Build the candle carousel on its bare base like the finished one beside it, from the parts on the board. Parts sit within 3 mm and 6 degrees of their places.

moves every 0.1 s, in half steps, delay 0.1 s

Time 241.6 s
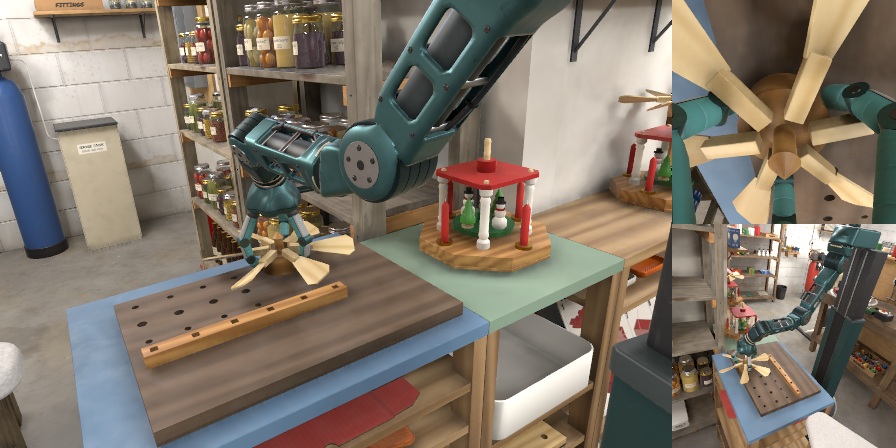C521 R470594449500600500491500400065t500459652i536521652m465520652e514534383

R516466500502504500500
R542454497500506500500t500511498
R568448496500510500500
R584446497500514500500
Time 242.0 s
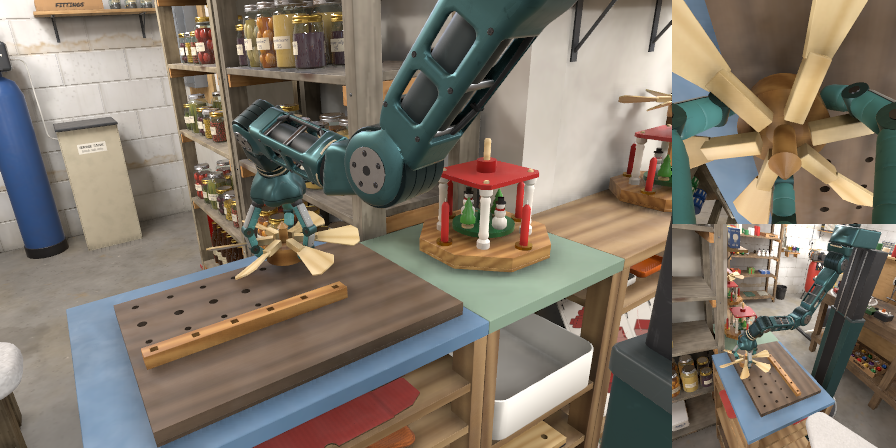C521 R474587448500600500489500401064t500460652i535520652m465520652e516536382

R592444496500514500500
R592444496500514498500
R592444496500514498500
R592444498500514498500
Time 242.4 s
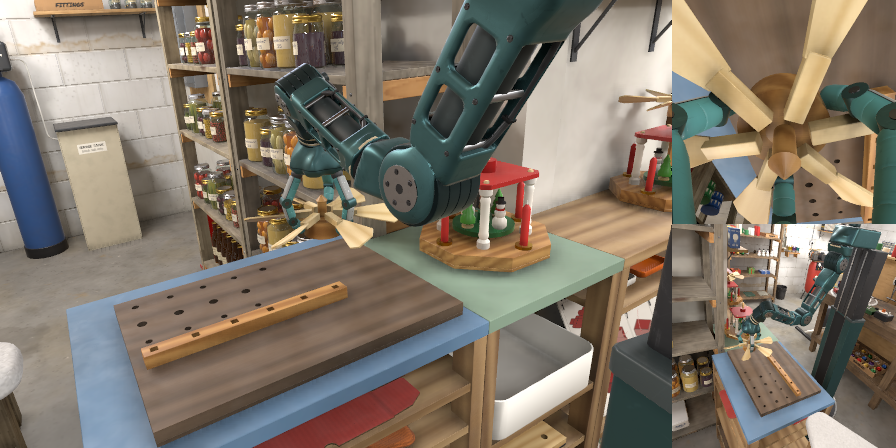C521 R493575448500600501479501402064t500460652i535520652m465520652e526540379

R593444502500514498500
R592444512498516498500
R591444522498518498500
R588444532500518498500
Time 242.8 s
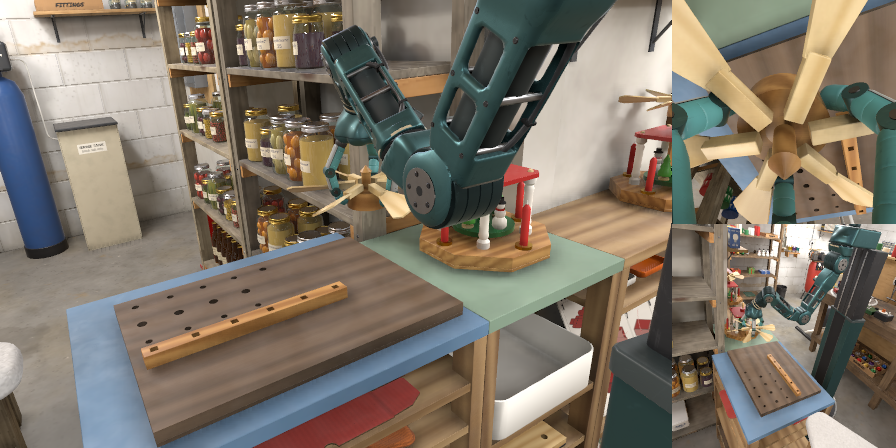C521 R513563448500600501468501405064t500460652i535520652m465520652e532541381

R585446539500518498500
R585448543500518500500i485492496m515493496
R585448543500518500500i485492496m515493496
R587452540500518498500i485492496m515493496
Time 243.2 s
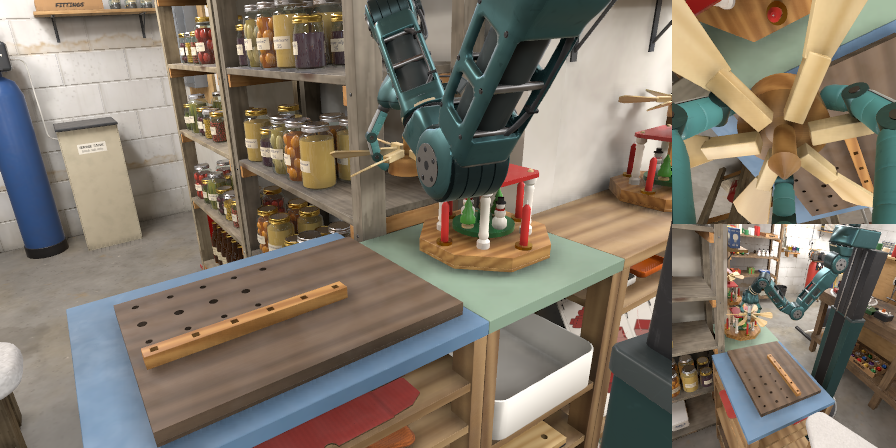C521 R531552456500600501456501410064t500460652i535520652m465520652e537537391

R591456540500520498500i485493496m515493496
R595462538500522500500i485493496m515493496
R595468536500522500500i485493496m515493496
R588478532500520500500i485493496m515493496
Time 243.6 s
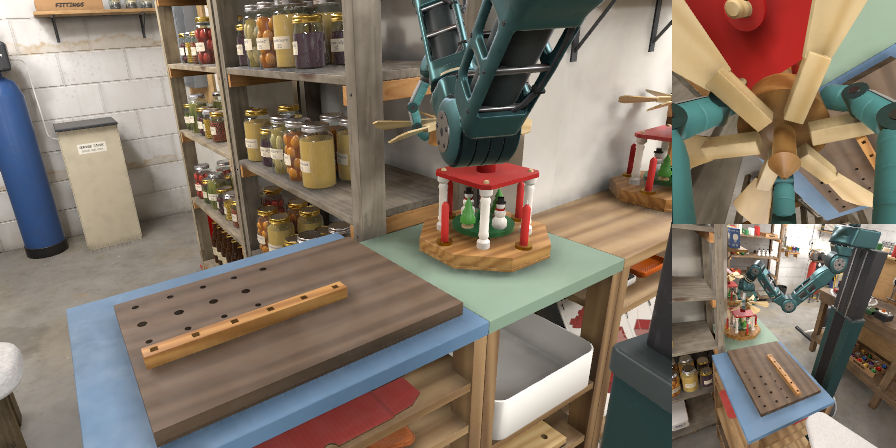C521 R551542465500600500443500418064t500460652i535520652m465520652e545530402

R578488527500518500500i485493496m515493496
R552504518500512500500i485493496m515493496
R527514511500506500500i485493496m515494496
Ri485493496m515494496
